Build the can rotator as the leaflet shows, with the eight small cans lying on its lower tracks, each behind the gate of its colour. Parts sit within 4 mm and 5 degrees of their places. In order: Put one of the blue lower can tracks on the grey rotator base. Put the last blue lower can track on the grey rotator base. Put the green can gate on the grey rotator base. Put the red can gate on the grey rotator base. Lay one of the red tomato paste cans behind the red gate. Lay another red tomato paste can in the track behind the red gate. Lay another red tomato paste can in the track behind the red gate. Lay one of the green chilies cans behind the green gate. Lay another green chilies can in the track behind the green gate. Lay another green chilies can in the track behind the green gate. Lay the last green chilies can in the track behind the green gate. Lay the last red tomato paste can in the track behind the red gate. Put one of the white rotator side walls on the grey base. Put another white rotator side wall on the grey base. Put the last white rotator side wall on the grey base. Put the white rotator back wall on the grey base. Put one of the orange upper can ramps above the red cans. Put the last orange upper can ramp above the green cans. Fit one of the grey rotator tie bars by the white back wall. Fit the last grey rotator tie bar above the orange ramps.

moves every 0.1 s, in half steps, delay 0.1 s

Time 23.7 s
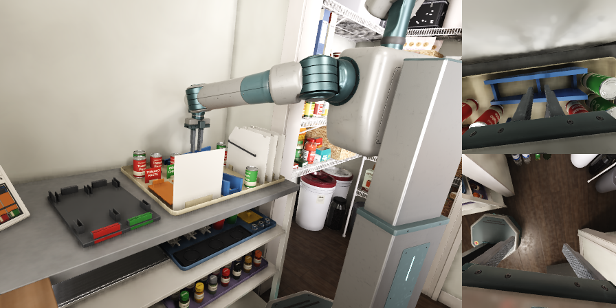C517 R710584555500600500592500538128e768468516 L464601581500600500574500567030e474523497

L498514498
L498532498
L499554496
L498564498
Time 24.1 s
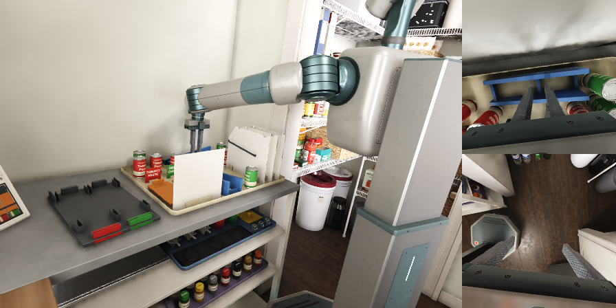C517 R710584555500600500592500538128e768468516 L464605581500600500574500567030e475526497

L500560498502502500500
L500546498
hold
L499510496
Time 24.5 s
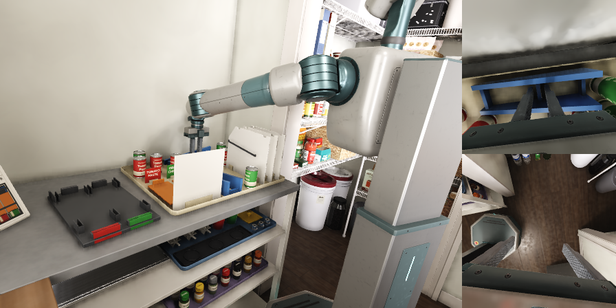C517 R710584555500600500592500538128e768468516 L464614581500600500574500567030e477529498

hold
L500500498500500500470
L500498498
hold
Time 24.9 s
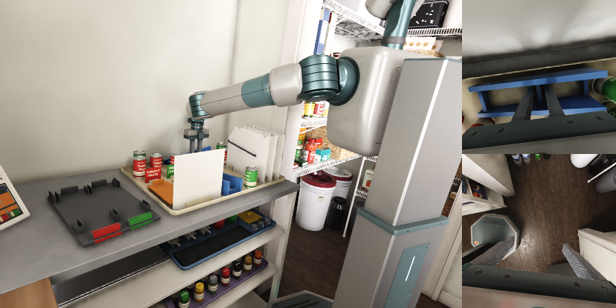C517 R710584555500600500592500538128e768468516 L464615581500600501574500567025e477530498

hold
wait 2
L500484498
L500468498
L499444496
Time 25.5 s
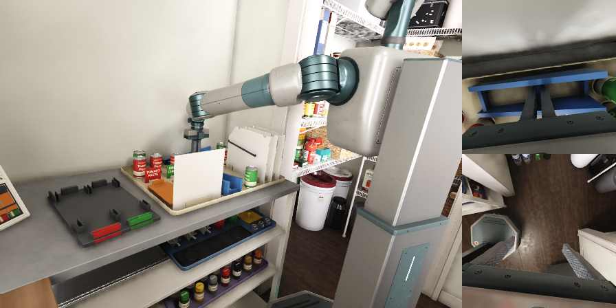C517 R710584555500600500592500538128e768468516 L464615581500600500574500567009e478530498

R501498496 L495428493
L484406484
L470392470500498500500
L449392448500494500500
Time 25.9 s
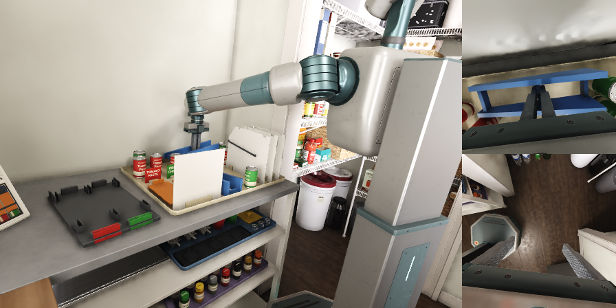C517 R710584555500600500592500538128e768468516 L463604580500600501574500567009e474525496

L433404432500490498500
L419426416500482498500
L412444405500476498500
L407462398500470498500
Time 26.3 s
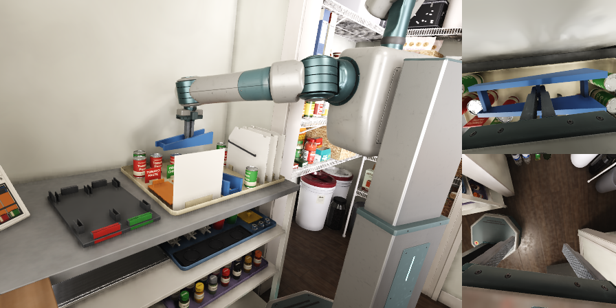C517 R710584555500600500592500538128e768468516 L451587569500600501570499572009e464516482

L408472394500466498500
L413482389501462496500
L417490385500460498500
L424496380500456498500
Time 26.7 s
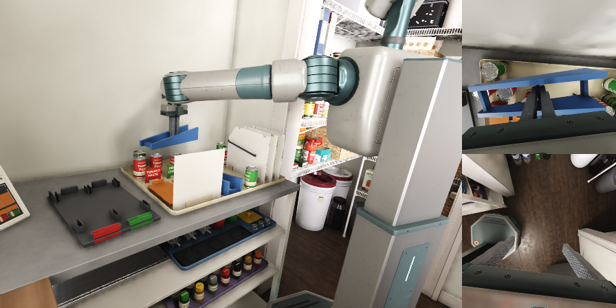C517 R710584555500600500592500538128e768468516 L438583553501600501556498583009e459514470

L431498375500454498500
L439500370503452496500
L446502367501452496500
L454504364501452496500
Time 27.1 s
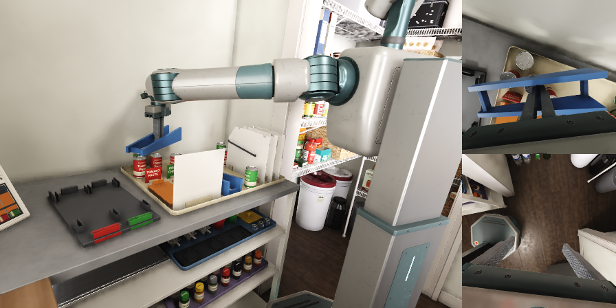C517 R710584555500600500592500538128e768468516 L424583530502600503529497596009e453512446

L461506363501450496500
L467506362501450496500
L471508363501450496500
L471508361499450496500
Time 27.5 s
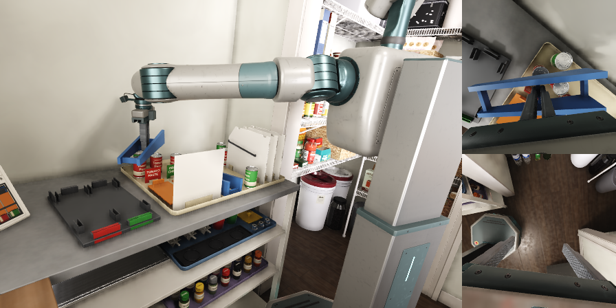C517 R710584555500600500592500538128e768468516 L418585510503600504504496600009e453510431

L469508360499450496500
L465508362499450494500
L463508363501452494500
L458508365501454496500
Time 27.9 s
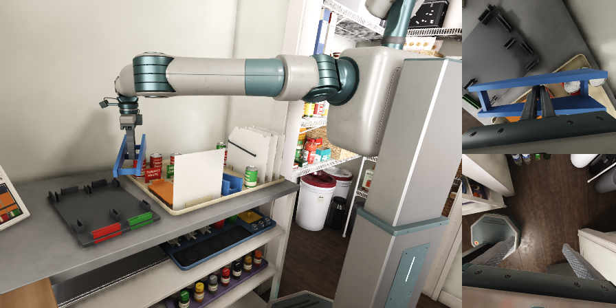C517 R710584555500600500592500538128e768468516 L412587487505600505474496597009e455504414

L454510366499456496500
L450512368499458496500
L447516371499460496500
L447524373498464498500
